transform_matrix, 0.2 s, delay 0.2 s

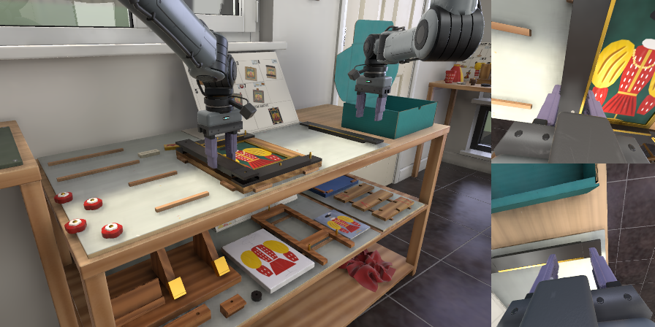R 370 -269 92, 0 0 -100, -82 -58 0, 57. L 98 200 51, 0 0 -100, 58 -82 0, 43. Base. Camera -636 174 326, 93 -4 -36, -5 -100 -1
right matrix: 0.578 -0.816 -0.001 0.370 -0.816 -0.578 0.002 -0.269 -0.002 -0.001 -1.000 0.092; gripper: 0.057
left matrix: 0.816 0.577 0.000 0.098 0.577 -0.816 -0.003 0.200 -0.001 0.002 -1.000 0.051; gripper: 0.043
base: 0.000 0.000 0.000

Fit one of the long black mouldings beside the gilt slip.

right matrix: 0.578 -0.816 0.000 0.370 -0.816 -0.578 0.000 -0.269 0.000 0.000 -1.000 0.092
left matrix: 0.817 0.577 0.002 0.096 0.577 -0.817 -0.002 0.201 0.000 0.003 -1.000 0.047; gripper: 0.031
